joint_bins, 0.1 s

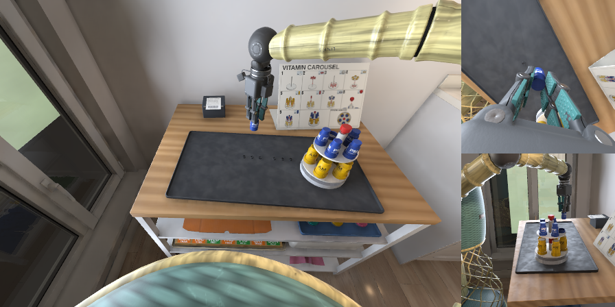R joints 119 17 70 95 117 77 19, 708 100 989, 1 1 -100, 79 -62 0, 23. Torso joints 521. Camera 128 23 1371, 67 20 -71, 29 -96 0

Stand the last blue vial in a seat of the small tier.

131 136 127 131 129 130 130 31 128
